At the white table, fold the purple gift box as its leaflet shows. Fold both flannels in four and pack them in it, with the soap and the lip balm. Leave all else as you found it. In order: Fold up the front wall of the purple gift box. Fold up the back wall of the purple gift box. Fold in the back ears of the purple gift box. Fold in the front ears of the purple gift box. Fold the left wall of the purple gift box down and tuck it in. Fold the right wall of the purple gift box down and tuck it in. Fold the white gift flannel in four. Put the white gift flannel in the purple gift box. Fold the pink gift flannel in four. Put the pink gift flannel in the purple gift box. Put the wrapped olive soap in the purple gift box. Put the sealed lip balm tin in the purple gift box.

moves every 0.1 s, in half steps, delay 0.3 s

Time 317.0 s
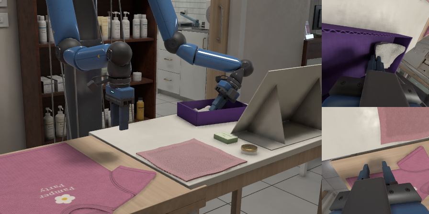C515 R472606560500600500559500419039e421555621 L559622666441576473431435469005e520553700

hold
L503500501501500497500
L506500504500500496500
L510500506502500495500
L511500508504500494500
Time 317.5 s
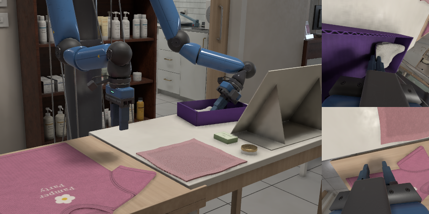C515 R472606560500600500559500419039e421555621 L560623666439575473432433469005e523552700

L513498509503500492500
L513498509505500491500
L511498508505500491500
L510500506503500492500
L510500506502500495500
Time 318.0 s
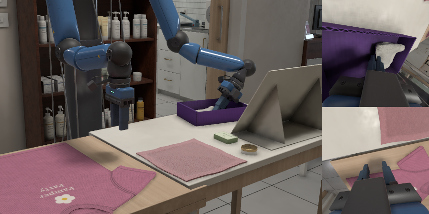C515 R472606560500600500559500419039e421555621 L563623668444579474428438468005e522552701

L509498505502500495500
hold
hold
hold
L500502500501500497500
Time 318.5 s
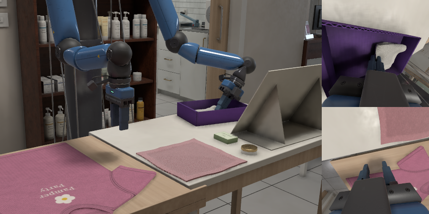C515 R472606560500600500559500419039e421555621 L566623670449583477425444466005e521553701

L501504502
L501506502502500495500
L503508501504500494500
L503506501504500494500
L504506503504500494500
L504506503504500494500
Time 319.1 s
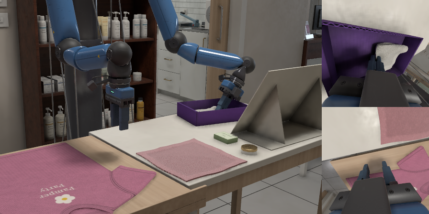C515 R472606560500600500559500419039e421555621 L566624670451584477423446465005e520553701

L505504502502500495500
L505504502502500495500
L506504504502500495500
L505504502502500495500
L505502502
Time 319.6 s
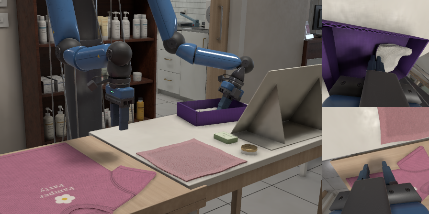C515 R472606560500600500559500419039e421555621 L567625670455587480421451464005e518554701

L504502503501500497500
hold
hold
L503500501501500497510
L503496501501500497515
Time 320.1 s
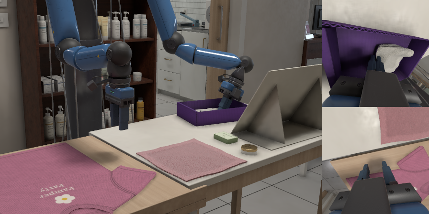C515 R471606560500600500559500419039e421555621 L568625671458589481419454463005e518554701

hold
L501496502500500500516
L506496504
L511494504499500498506
L513492505501500497500
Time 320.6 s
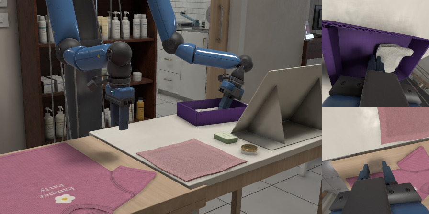C515 R472606560500600500559500419039e421555621 L568625671459589481419455463010e517554701

L513488505
L511486504503500496500
L509484505502500495504
L504482503503502492500
L501478502505500491503
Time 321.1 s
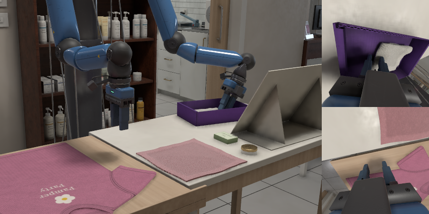C515 R472606560500600500559500419039e421555621 L572623672460590482418456463022e519554701

L500474500506500488500
L501470502507500486503
L501470502506500484500
L500474500506502484500
L496478497507504486500
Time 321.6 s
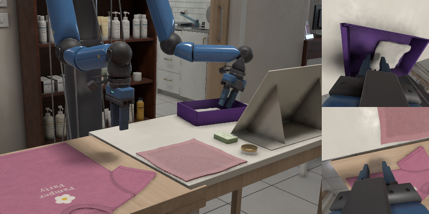C515 R472606560500600500559500419039e421555621 L573617673469594486415465461032e515555702

L490480494506508488500
L482482491503510488500
L474484488503510488504
L468484484505512487500
L466482481505512487505
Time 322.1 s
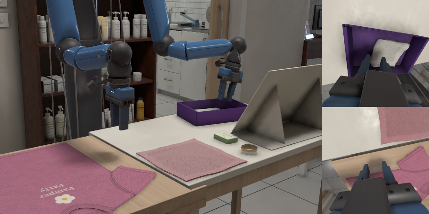C515 R472606560500600500559500419039e421555621 L571610672481598492409480464032e508557702

L463484478503510488500
L464488480504510489506
L466490481502510490500
L469490482503508492500
L473492486502506495500
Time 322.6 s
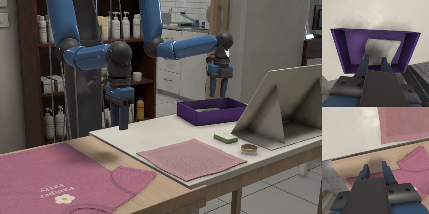C515 R472606560500600500559500419039e421555621 L562606667493600497404493473038e497559704

L480496490502504495500
L488498494
hold
hold
hold
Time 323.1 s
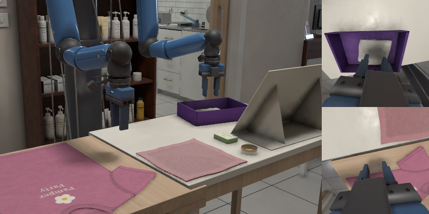C515 R472606560500600500559500419039e421555621 L555604663500600500402500478038e491559707

R504496498 L494498487500504500500
R506492495 L487496473499510498500
R510490493 L483494464497514499500
R514490491 L479492457497516499500
R515490490500498500500 L479492450499518498500
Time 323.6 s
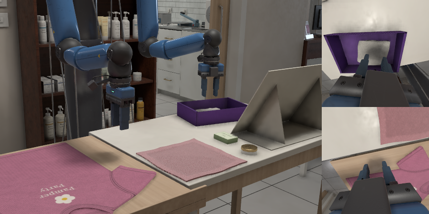C515 R472606559500600500559500419039e421555621 L554603661500600500402500481038e491559707

R515488489 L479490446499520498500
R516486488 L477490442497522499500
R519486489 L477488438497522499500
R521486488 L477488438497522499500
R520486486 L479488437497522499500
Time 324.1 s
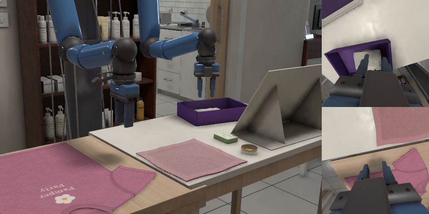C515 R476603557500600500560500420039e424553618 L549601647502600499400502498038e493559705

R520484486 L482488438497522499500
R521484488 L482486440499522498500
R523484487 L485486441499522498500
R521484488 L487486440500524500500
R520484486 L488486437500524500500
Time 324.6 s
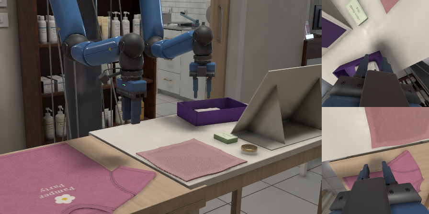C515 R482599553500600500560500420039e429551613 L543598630503600496402504519038e497558697

R520486486 L489484434500524500500
R521486488 L490484432500526500500
R521486488 L491482431500526500500
R523486487 L494482432502524499500
R524484486 L497482433502524499500
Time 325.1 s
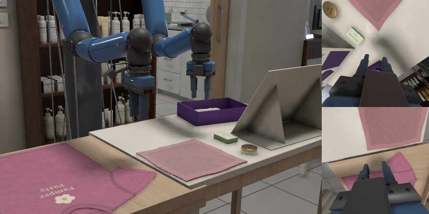C515 R488595550499600500560500420039e434547609 L540594612503600496409504541038e502555684

R526484485 L499482436500524500500
R526484485 L500484440500522500500
R527484487 L503486445500518500500
R526482485 L507486450500516500500
R526482485 L510486455500514500500
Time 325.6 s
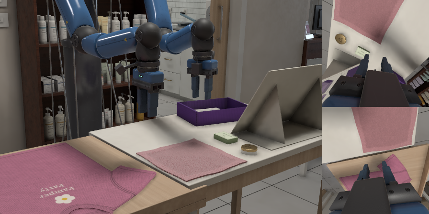C515 R494591546499600500560500420039e440542604 L539589594502600497421503561038e506548668

R526484485 L512486456500514500500
R526486485 L513486458501512502500
R524486486 L513486458503512501500
R523486489 L516488459503512501500
R520488491 L515488462501510502500
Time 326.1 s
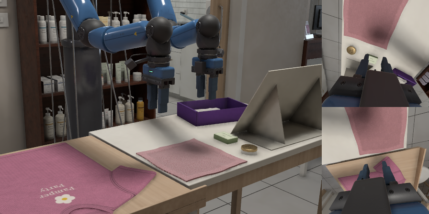C515 R502587542499600500560500420039e446536599 L542586580502600498431503572038e510539656

R518488491 L515490466500508500500
R516490492 L511490472500506500500
R513492494 L508492479500506500500
R507494497 L507494486
R504496498 L504496494
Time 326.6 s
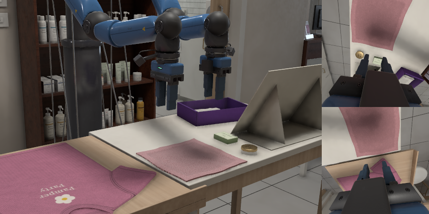C515 R508583539500600500560500420039e451530595 L546583570500600500438500579038e515527645

hold
L500500500
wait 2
R500508500500498500500e500508500 L500506500e500506500
R500520500e500520500 L500518500e500518500
R500532500e500534500 L500532500e500532500
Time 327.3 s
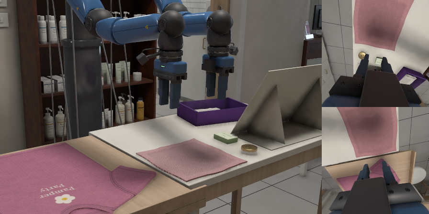C515 R510582538500600500560500420039e453528594 L548582567500600500440500580038e517522641

R500542500e498542501 L500542500e500540500
R500552500e498544501 L500552500e500542500
R500548500e500542500 L500550500e500540500
R500542500e500542500 L500542500e500540500
R500538500e500542500 L500536500e500540500
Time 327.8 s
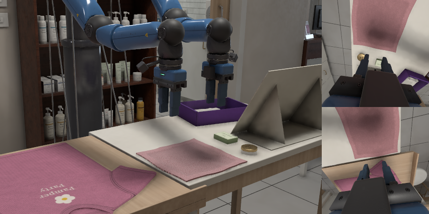C515 R509590538500600500560500420039e453534594 L548589567500600500440500580038e517529641

R498540501e498542501 L498540501e500542500
R498540501e498542501 L498540501e500540500
R500538500e500540500 L500538500e500540500
R500538500e500542500 L500538500e500540500
R501540502e500542500 L501540502e500542500
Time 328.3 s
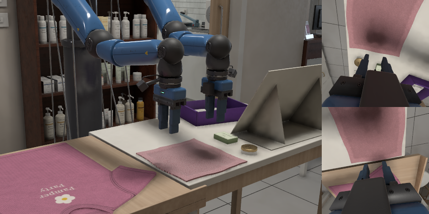C515 R510602538500600500560500420039e453546594 L548602567500600500440500580038e517540641

R501540502e500542500 L499540503e500542500
R500536500e500542500 L500536500e500540500
R500528500e500542500 L500528500e500540500
R498516501e500528500 L500514500e500526500
hold
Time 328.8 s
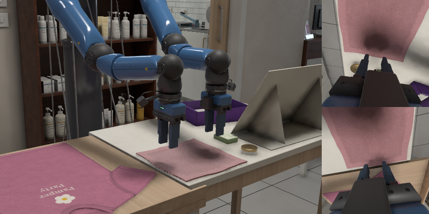C515 R510614538500600500560500420039e453557594 L548613567500600500440500580038e517551641

R500498500
hold
hold
hold
R501508502 L496508497
